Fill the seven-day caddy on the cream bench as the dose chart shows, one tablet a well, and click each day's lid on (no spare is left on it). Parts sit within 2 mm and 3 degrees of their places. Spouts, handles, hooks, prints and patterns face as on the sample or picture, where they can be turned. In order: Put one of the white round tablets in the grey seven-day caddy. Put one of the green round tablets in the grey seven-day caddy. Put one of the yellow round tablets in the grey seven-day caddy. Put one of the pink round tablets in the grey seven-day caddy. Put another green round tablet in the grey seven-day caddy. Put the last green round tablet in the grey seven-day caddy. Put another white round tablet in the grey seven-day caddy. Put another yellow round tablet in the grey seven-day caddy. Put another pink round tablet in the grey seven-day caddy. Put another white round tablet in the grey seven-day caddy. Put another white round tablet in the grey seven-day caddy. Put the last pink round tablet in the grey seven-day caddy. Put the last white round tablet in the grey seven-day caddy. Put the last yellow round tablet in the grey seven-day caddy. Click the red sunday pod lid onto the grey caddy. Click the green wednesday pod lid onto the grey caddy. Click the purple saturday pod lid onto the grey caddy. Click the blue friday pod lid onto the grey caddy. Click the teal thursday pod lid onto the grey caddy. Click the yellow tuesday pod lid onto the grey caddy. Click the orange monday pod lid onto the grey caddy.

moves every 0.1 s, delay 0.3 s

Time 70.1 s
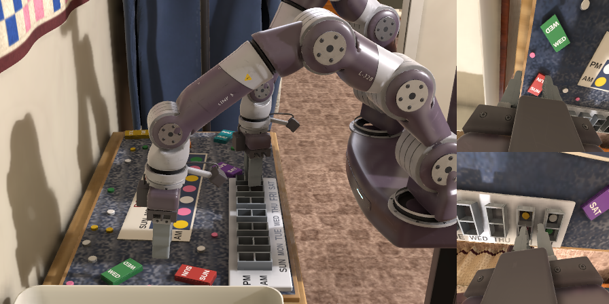C525 R515655547500600499472501596018e553542562 L472644463492600500500500600041e537553473

R492498553501498500500
R492499554501498500500
R492500553501498500500
R492502553
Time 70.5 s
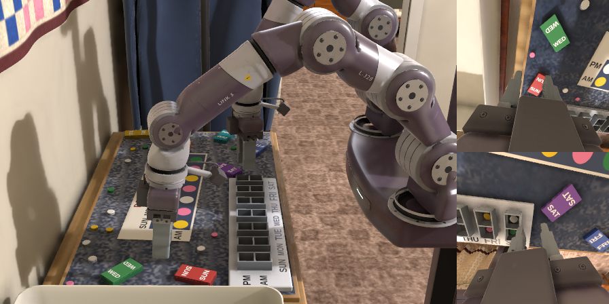C525 R511654568500600499470501595030e553540572 L472644463492600500500500600041e537553473

R492503553502498501500
R492504552
R493506546501498500500
R494508539
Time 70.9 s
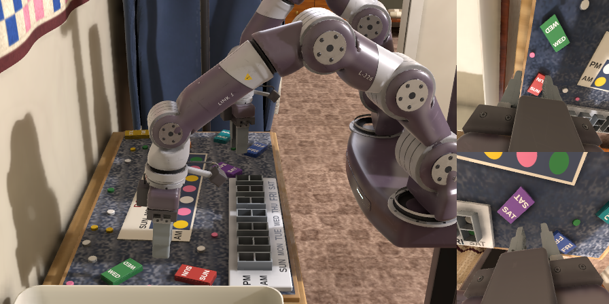C525 R507654590500600499467501595030e550542583 L472644463492600500500500600041e537553473

R496510528502499500500
R498510518
R499506508
R500502502
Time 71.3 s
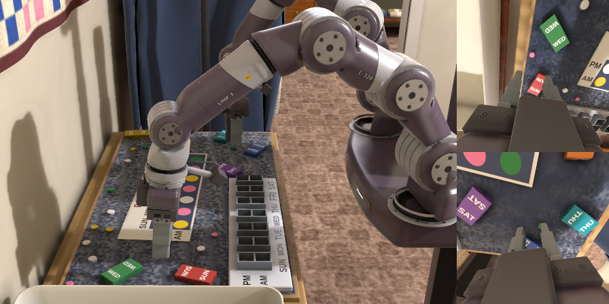C525 R504657608500600499465501594030e547546593 L471644463492600500500500600041e537553473

hold
hold
hold
hold
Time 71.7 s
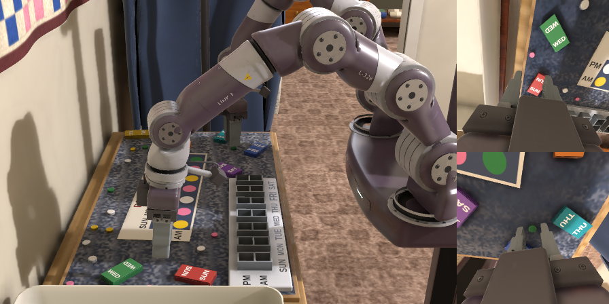C525 R504660611500600500465500594030e545548595 L472644463492600500500500600041e537553473

R501499499
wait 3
R500505499
R499511499499500500500
R499510499
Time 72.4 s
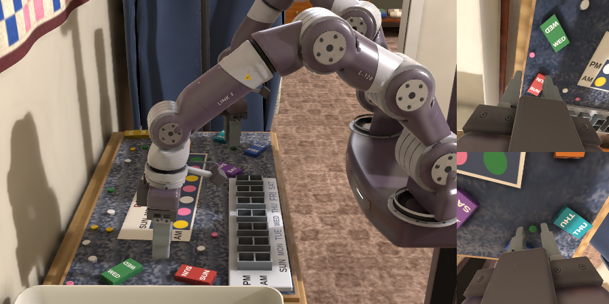C525 R504660611500600500465500594030e545548595 L472644463492600500500500600041e537553473

R500505500
hold
hold
R501499499500500501484
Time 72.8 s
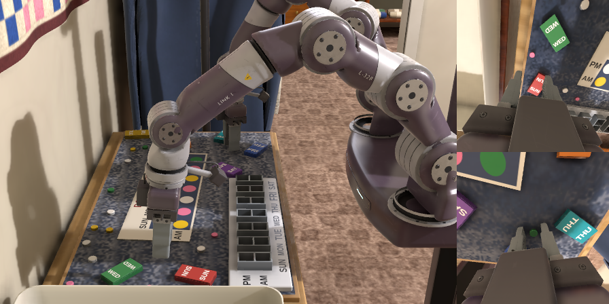C525 R503663611501600499465501594030e542550596 L471644463492600500500500600041e537553473

hold
hold
R501499500500500500497
hold
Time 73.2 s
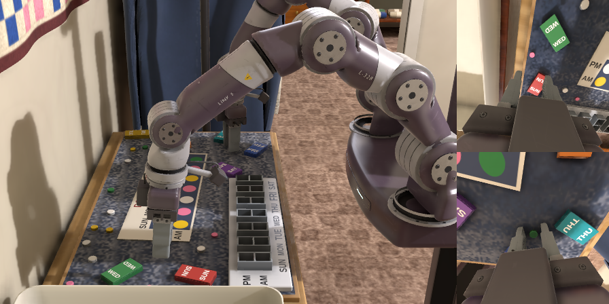C525 R503664610500600499465501594022e542550596 L472644463492600500500500600041e537553473

hold
R501498499500500500496
R501493492500500500508
R502487483
R504485471
R504486460
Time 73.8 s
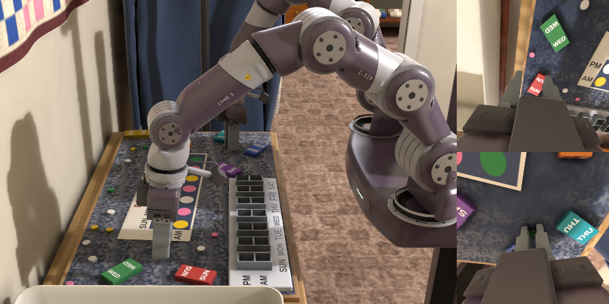C525 R503663610500600499465501594015e543550596 L471644463492600500500500600041e537553473

R505489452
R505491448
R505492446
R505493445
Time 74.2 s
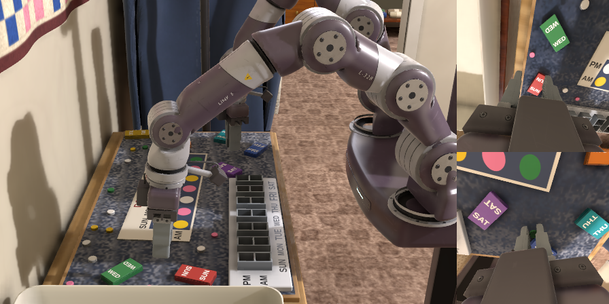C525 R504658596500600500465500594015e546546589 L472644463492600500500500600041e537553473

R505494446
R505495445
R505495446
R505496446
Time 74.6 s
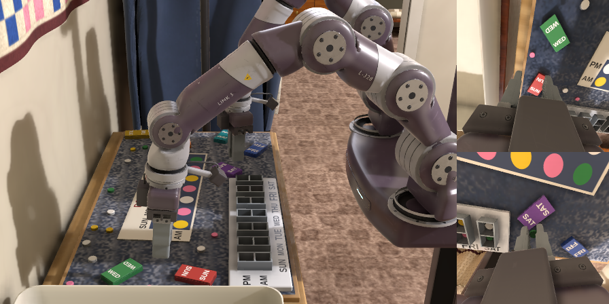C525 R506655573500600501465499594015e549543577 L472644463492600500500500600041e537553473

R505497446
R505497445
R506498446
R505499446
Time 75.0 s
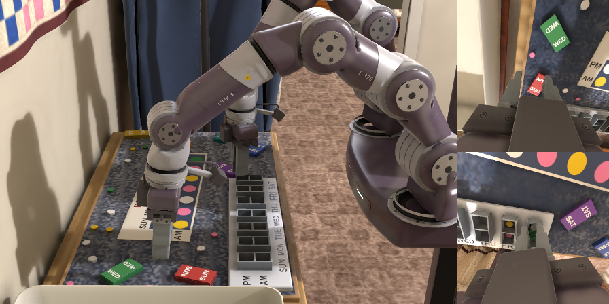C525 R508653551500600501465499594015e551542566 L472644463492600500500500600041e537553473

R505500446
R505501447
R505502451
R504503458
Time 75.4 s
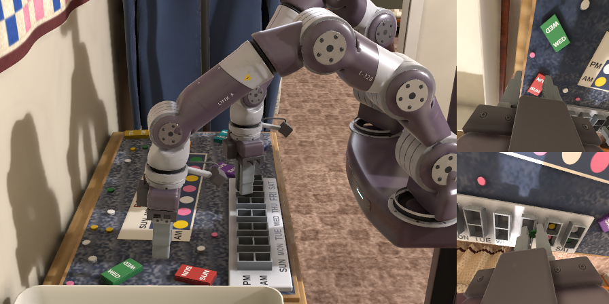C525 R510652527500600501465499594015e552544554 L472644463492600500500500600041e537553473

R503505469
R503507479
R502507489
R501506497
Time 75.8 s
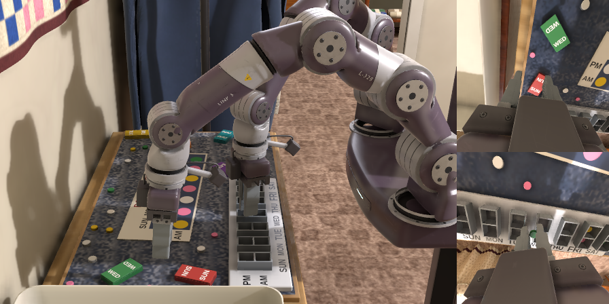C525 R512654508500600501465499594015e551549543 L472644463492600500500500600041e537553473

R500503501499500500500
hold
R501499501
R500497500
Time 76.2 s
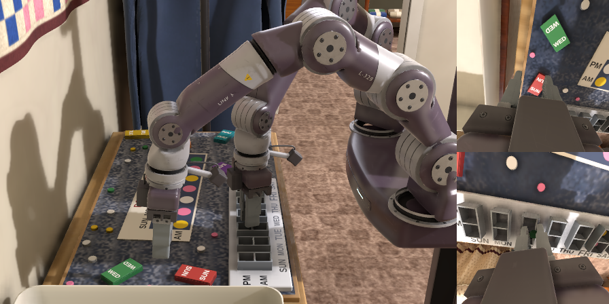C525 R512656504500600500465500594016e550552539 L472644463492600500500500600041e537553473

R494497496
R490498493
R491501494
R496503497
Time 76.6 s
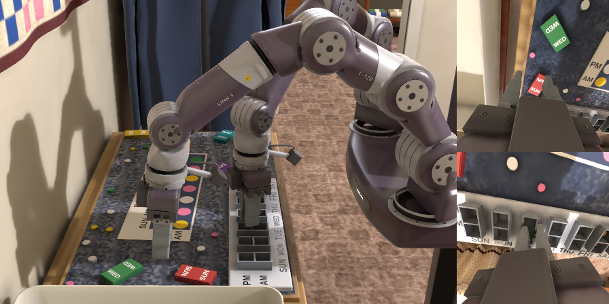C525 R512656503500600500465500594015e550552539 L471644463492600500500500600041e537553473

R499501500
hold
R501499501
hold
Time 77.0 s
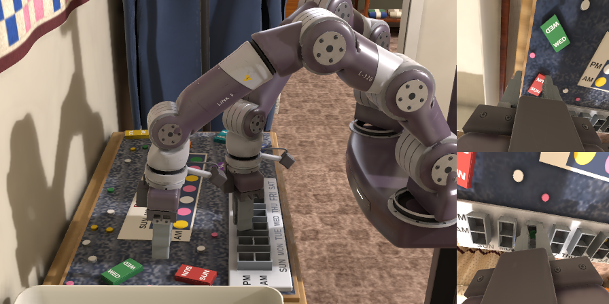C525 R508657501500600500465500594015e548555538 L471644463492600500500500600041e537553473

hold
hold
hold
R501499502
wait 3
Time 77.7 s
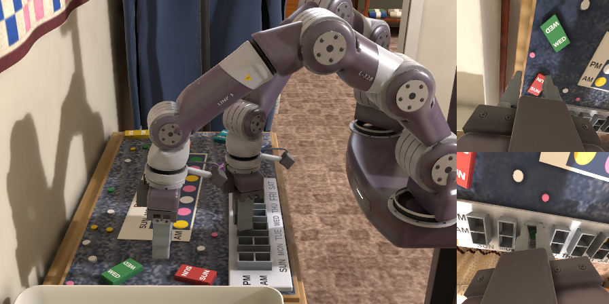C525 R508657501500600500465500594015e548555538 L472644463492600500500500600041e537553473

R501500501
R500500500
R500500500
R501500501500500500510
R501499501500500500505
R501499501
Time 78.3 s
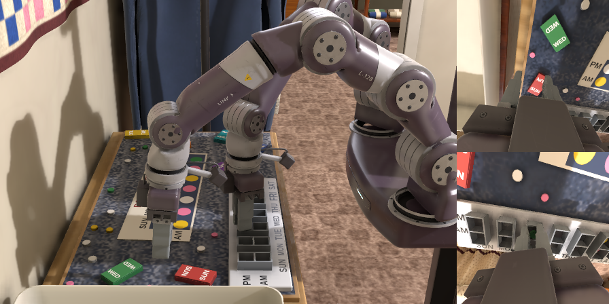C525 R508657501500600500465500594015e548555538 L472644463492600500500500600041e537553473

hold
R499499502
R492495507499500502500
R483493512499500503500
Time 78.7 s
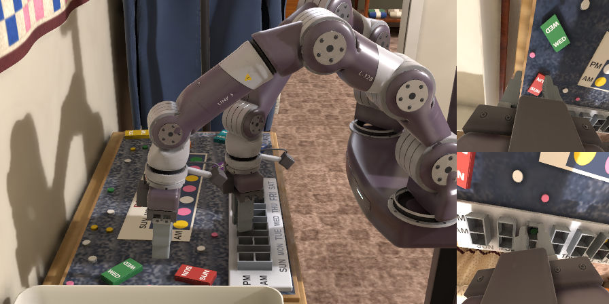C525 R508657501500600500465500594020e548555538 L472644463492600500500500600041e537553473

R473492519499500504500
R465493524499499504510
R459494527498499505500
R457495528498500506500
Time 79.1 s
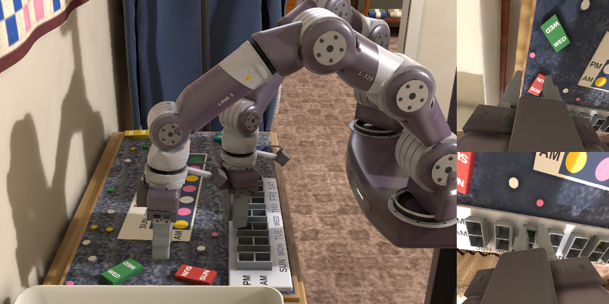C525 R504656503498600499465500594020e547555540 L472644463492600500500500600041e537553473

R456495529498500506500
R456496529498500506500
R456496529498500507500
R456497529499500507500
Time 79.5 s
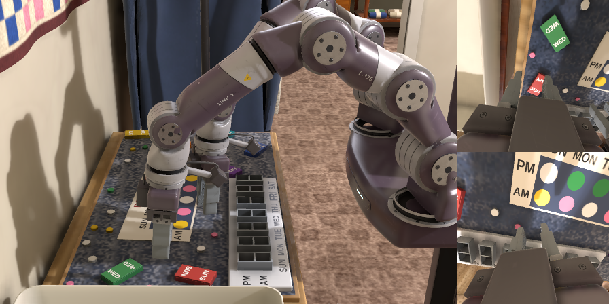C525 R490654513493600496464501593030e541556546 L471644463492600500500500600041e537553473

R456498529499500506500
R455499530498500506500
R455500529498500506500
R455500529498500507500
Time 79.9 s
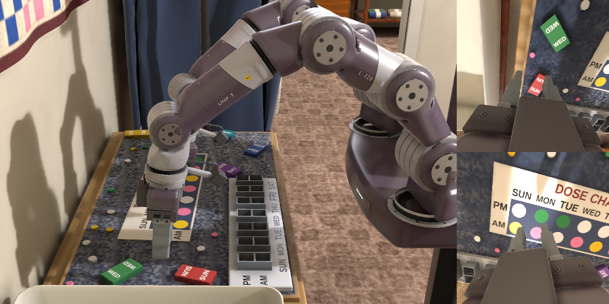C525 R468652526483598493464500593030e533560553 L472644463492600500500500600041e537553473

R457502529498500507500
R458504528498500506500
R462507525498500506500
R468510521499500505500
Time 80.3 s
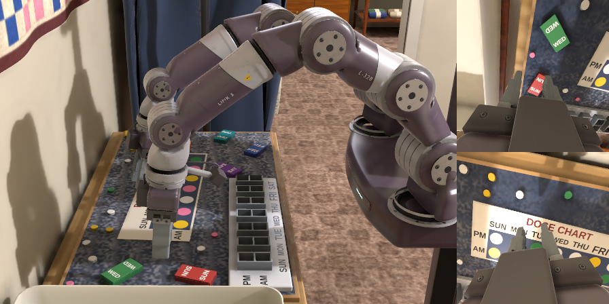C525 R449653538476597490464500593030e524569560 L471644463492600500500500600041e537553473

R478511514499500504500
R488511507499500504500
R495506503
R499502501
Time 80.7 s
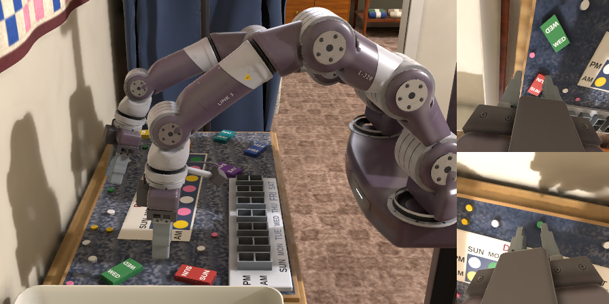C525 R432656549470594488463500593030e516583566 L471644463492600500500500600041e537553473

hold
hold
hold
hold
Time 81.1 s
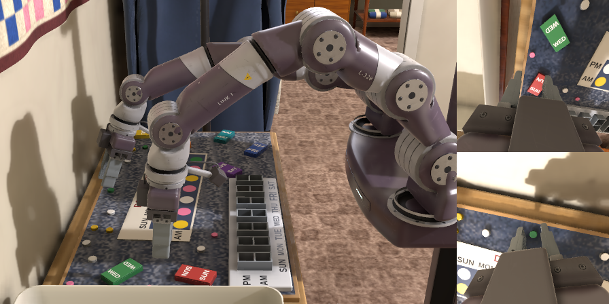C525 R429659551467593487463500593030e515588567 L472644463492600500500500600041e537553473

hold
R502498499
hold
R502499500
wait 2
R502506501
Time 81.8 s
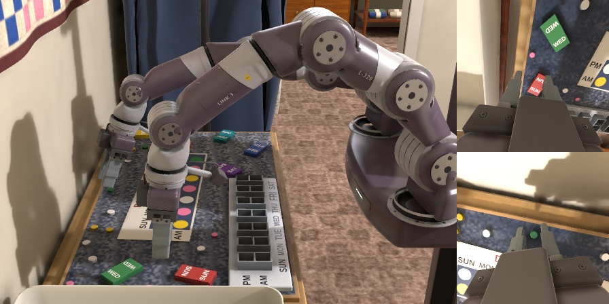C525 R429659550466593487463500593030e515587567 L472644463492600500500500600041e537553473

R503512500
R502511500
R501504500
hold
R502500501499500500484
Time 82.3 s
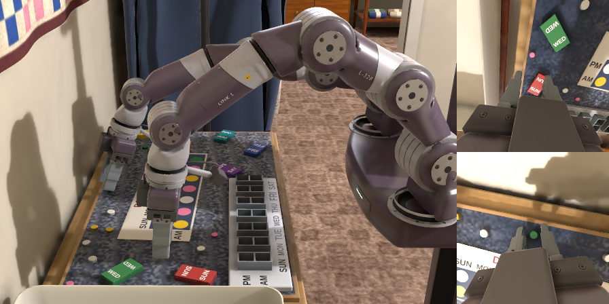C525 R429662551467593487463500593030e514588567 L472644463492600500500500600041e537553473

hold
R501499500500500500500
hold
R502498499
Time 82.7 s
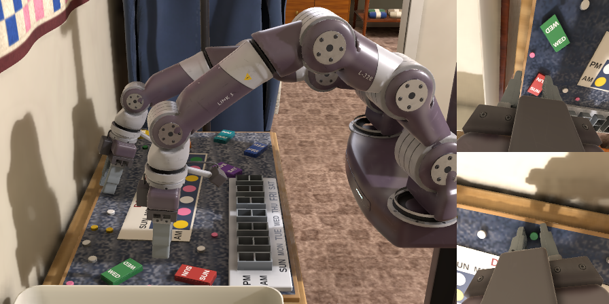C525 R429663551466593487463500593015e514589567 L472644463492600500500500600041e537553473

R508492495500499500500
R516485490500497500500
R527483482500495500500
R537484475500494500500
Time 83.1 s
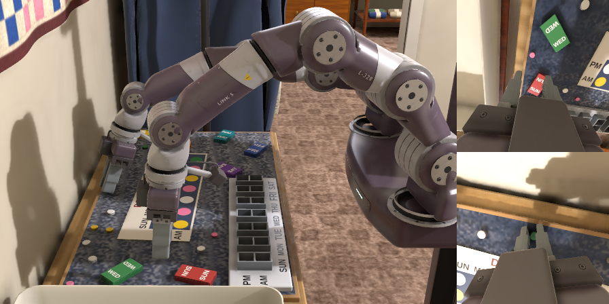C525 R429663550467593487463500593016e514589567 L471644463492600500500500600041e537553473

R543487469500494499500
R545489467500493499500
R546492466500493499500
R547493466500493499500
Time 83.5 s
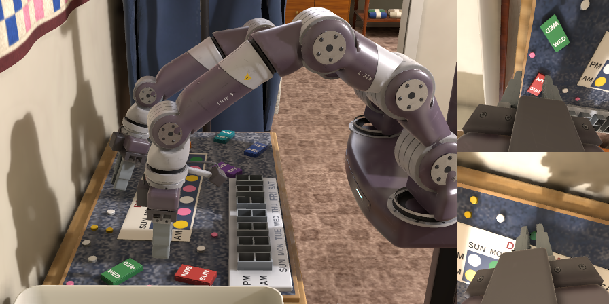C525 R439657543467593485457500590016e521574564 L472644463492600500500500600041e537553473

R547494466500493499500
R547494466500492499500
R547495466499492499500
R547496466499493499500
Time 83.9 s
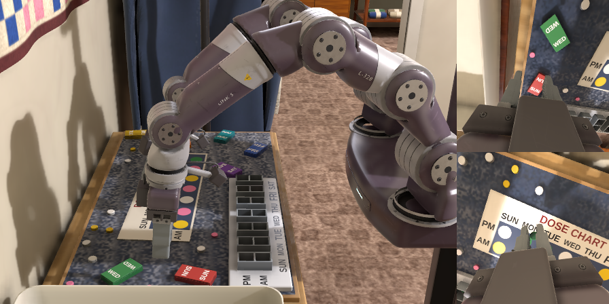C525 R459654529469593482449500586016e532561558 L471644463492600500500500600041e537553473

R547497466500493500500
R547498465500493500500
R547499465499493499500
R547501466499492499500
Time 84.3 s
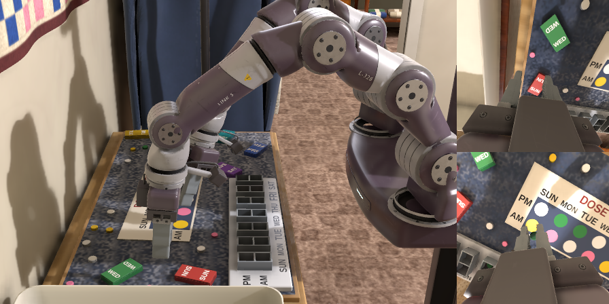C525 R479652514471593478440500580016e542553552 L472644463492600500500500600041e537553473

R543502469500493499500
R539503472500494499500
R529505478499495499500
R520507486500496499500
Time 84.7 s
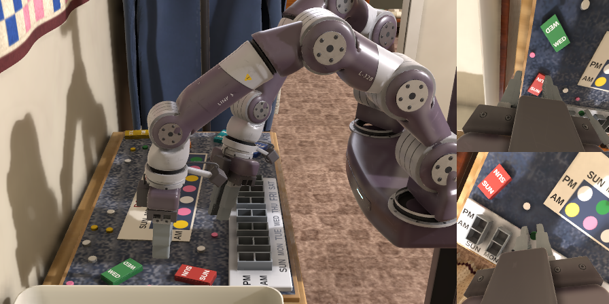C525 R498652500473593475432500573016e552549545 L472644463492600500500500600041e537553473

R511507493500498500500
R504505498
R501503500
R501501501
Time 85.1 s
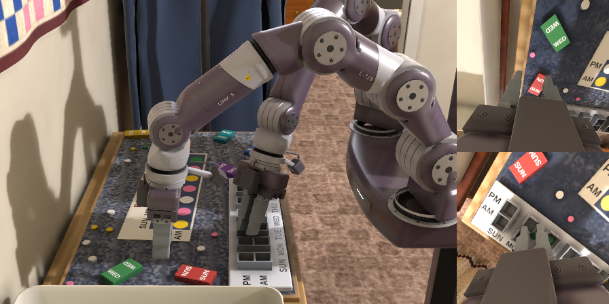C525 R511654491476594474427500568016e557549540 L472644463492600500500500600041e537553473

R501499501
R500497500
R494496496
R489498493
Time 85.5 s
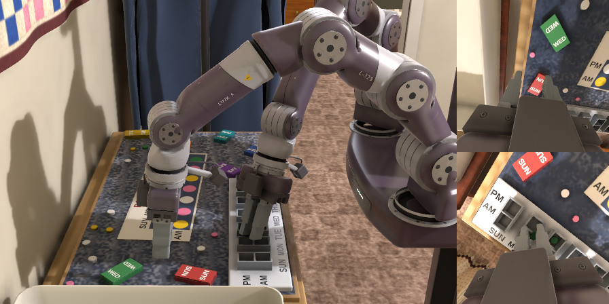C525 R512656490476593474426500568016e557550540 L472644463492600500500500600041e537553473

R491500493
R496501497
R499500499
hold
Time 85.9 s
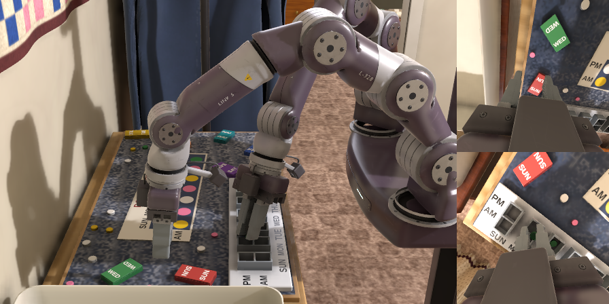C525 R509655488476593474426500568016e556551539 L472644463492600500500500600041e537553473

hold
R501499501
hold
hold
R501499502
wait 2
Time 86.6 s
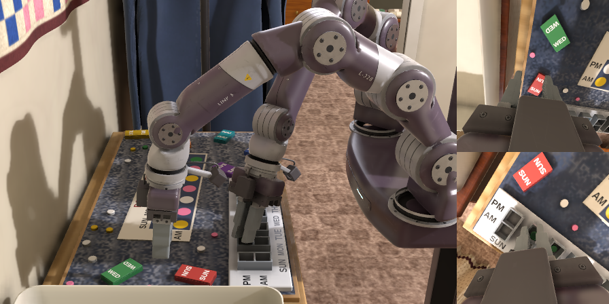C525 R508655487476593474426500568016e555552538 L472644463492600500500500600041e537553473

hold
R501500500
R501501500
R501500500
R501499500500500500505
hold
